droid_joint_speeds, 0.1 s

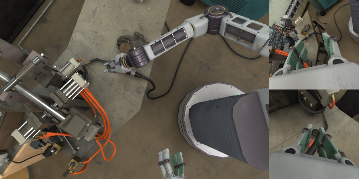R joints 33 51 -31 92 36 -64 36, 721 -432 127, 64 -12 -76, -19 -98 0, 20. L joints 42 31 -32 103 98 -84 94, 532 23 289, -13 -83 -54, -74 44 -50, 60. Torso joints 213. Camera 639 -174 1082, -2 -13 -99, -98 20 0

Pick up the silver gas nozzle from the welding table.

[0.00, -0.14, -0.26, 0.36, -0.30, -0.23, 0.43, 1.00, 0.20, -0.05, -0.25, 0.01, -0.39, -0.07, -0.36, 0.46, 0.002]
